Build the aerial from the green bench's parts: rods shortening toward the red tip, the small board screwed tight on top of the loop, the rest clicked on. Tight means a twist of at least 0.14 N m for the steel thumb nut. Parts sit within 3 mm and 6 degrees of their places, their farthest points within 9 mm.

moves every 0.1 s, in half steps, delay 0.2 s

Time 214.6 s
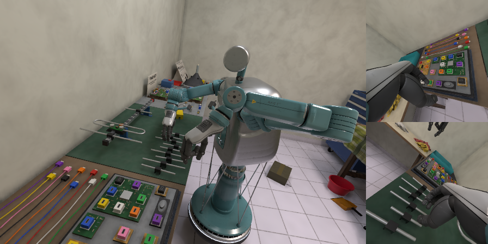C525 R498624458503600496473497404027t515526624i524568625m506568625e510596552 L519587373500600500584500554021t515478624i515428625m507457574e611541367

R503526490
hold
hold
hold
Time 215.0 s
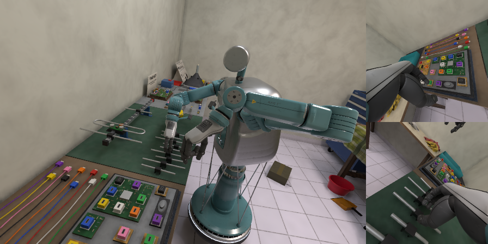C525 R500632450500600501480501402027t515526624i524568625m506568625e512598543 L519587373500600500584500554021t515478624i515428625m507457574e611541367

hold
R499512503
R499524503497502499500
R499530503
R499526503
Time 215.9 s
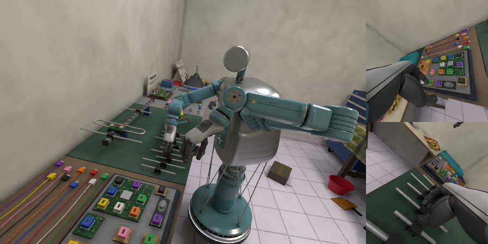C525 R500638450500600499479499402027t515526624i524568625m506568625e513601545 L519587373500600500584500554021t515478624i515428625m507457574e611541367

hold
Ri500496500m500495500
Rt500504500i500496500m500495500
Ri500496500m500495500
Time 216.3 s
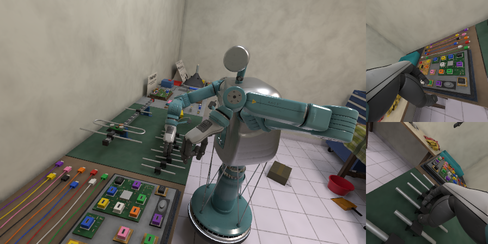C525 R500638450500600499479499402020t516529624i524565625m506564625e513601545 L519587373500600500584500554021t515478624i515428625m507457574e611541367

Rt499499500i500496500m500499500
Rt500503499i499499500m500498499
Rt501513496i499496498m500494497
Rt502522493i498493497m499490496
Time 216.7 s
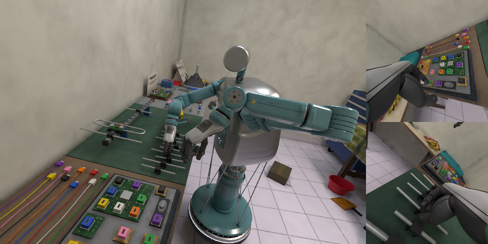C525 R500638450500600499479499402016t515530625i524561625m507561626e513601545 L519587373500600500584500554021t515478624i515428625m507457574e611541367

Rt502523491i498490496m499489495
R498490501t502522492
R498470501
R491450510m499489495e486468507
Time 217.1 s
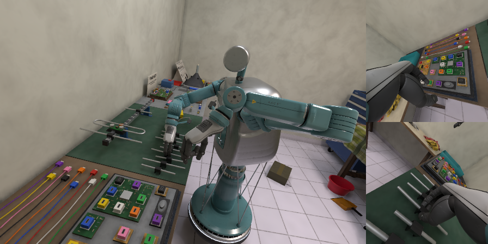C525 R500638450500600499479499402012t516533624i523561625m506560625e513601545 L519587373500600500584500554021t515478624i515428625m507457574e611541367

R479438525
R462442548
R448458566
R436470579
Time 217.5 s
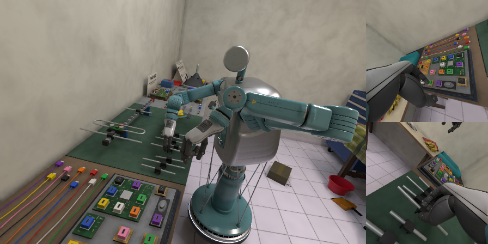C525 R497628453500600499479499402012t516533624i523561625m506560625e510595549 L519586373500600500584500554021t515478624i515428625m507457574e611541367

R431476583
R431476583
R433478583
R433478583
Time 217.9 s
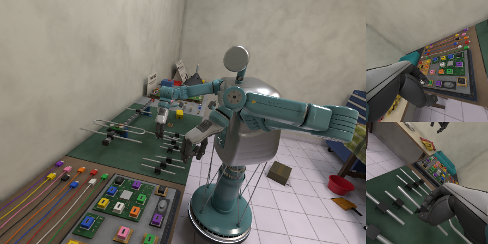C525 R484621470500600499479499402012t516533624i523561625m506560625e509592561 L519587373500600500584500554021t515478624i515428625m507457574e611541367

R431478583
R431476583
R433476583t501521492
R433478583
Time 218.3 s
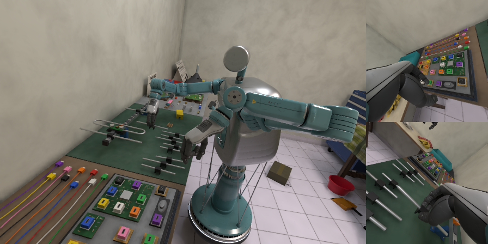C525 R470616487500600499480499402012t516533624i523561625m506560625e510588570 L519587373500600500584500554021t515478624i515428625m507457574e611541367

R433476583
R433476583
R434478580
R440486574
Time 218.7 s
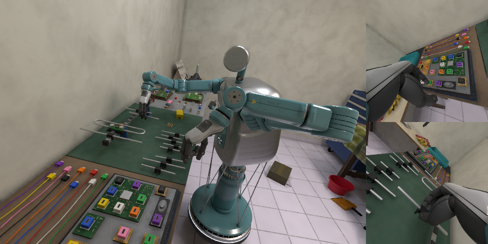C525 R458612502500600499479499402012t515533624i523561625m506560625e510585573 L519587373500600500584500554021t515478624i515428625m507457574e611541367

R451500559
R468516540
R484528519
R494530507
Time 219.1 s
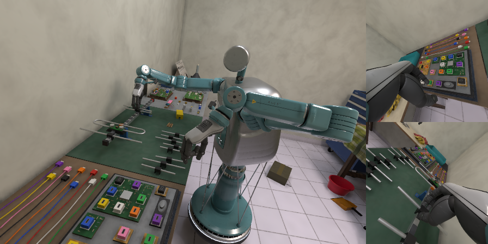C525 R444610518500600499480499402012t515533624i523561625m506560625e508579571 L519587373500600500584500554021t515478624i515428625m507457574e611541367

hold
hold
hold
hold
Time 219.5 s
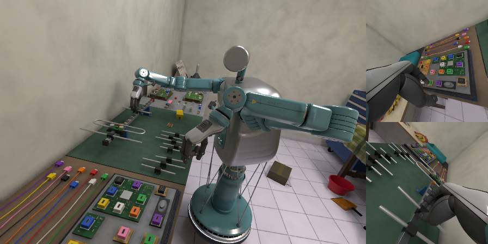C525 R443614520500600499480499402012t515533624i523561625m506560625e508581571 L519587373500600500584500554021t515478624i515428625m507457574e611541367

hold
R502504499501496502500t500521492i499490497
R501506497499492503500
R501510497499492503500
R501514497498494501500
R502520499498496501500e501504504
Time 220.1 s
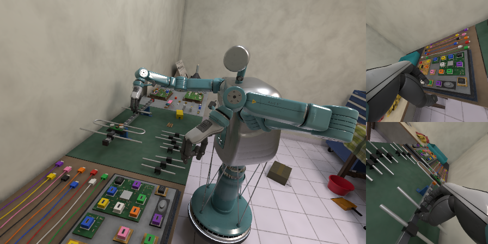C525 R443615520499600499483499401012t515533624i524561625m506560625e509581571 L519587373500600500584500554021t515478624i515428625m507457574e611541367

R500520500
R500512500
R500506500t501516495i499493498m500491497
Rt500505499i500497499m500497499
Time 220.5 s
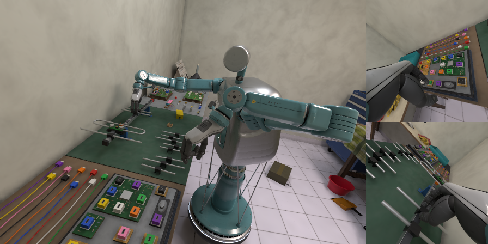C525 R443619519498600498485498401012t515533624i524561625m506560625e509582571 L519586373500600500584500554021t515478624i515428625m507457574e611541367

Rt500499500i500501500m500500499
Rt500499500i500501500m500501500
Rt500498500i500502500m500501500
Rt500497500i500502500m500502500
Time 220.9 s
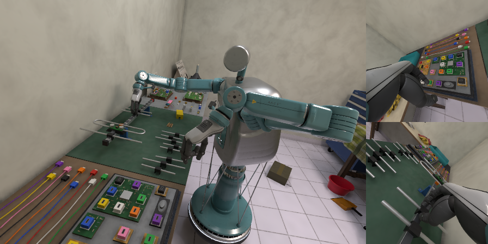C525 R443619519498600498485498401015t515532624i524562625m506562625e509582571 L519587373500600500584500554021t515478624i515428625m507457574e611541367

Ri500502500
Rt500496500m500502499
R500500500m500501500
R500484500i500499500
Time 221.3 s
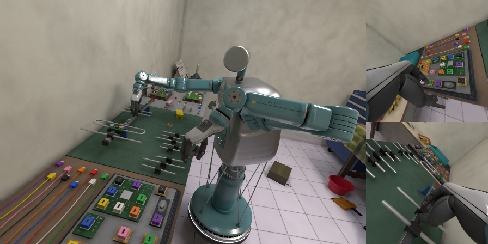C525 R443619519498600498485498401018t515531623i524565625m506564626e509582571 L519587373500600500584500554021t515478624i515428625m507457574e611541367

R501470502t501499501i500497500m500498500
R501472508502504499500t501503501i500495500m500495500
R501490515504506499500
R502502516504508499500t500504500i500498500
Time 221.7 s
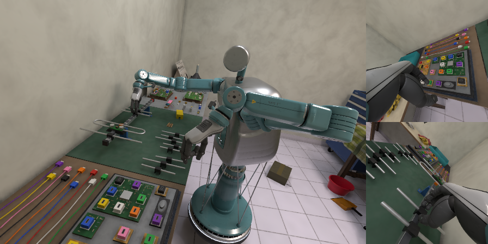C525 R443615520498600498485498401020t515528624i524563625m506564625e509580572 L519587373500600500584500554021t515478624i515428625m507457574e611541367

R502506512502506499500t500506499i499497499m500497499
R501514508t500502500i499500500m501500500
R500524504i500501500m500501500
R500530500
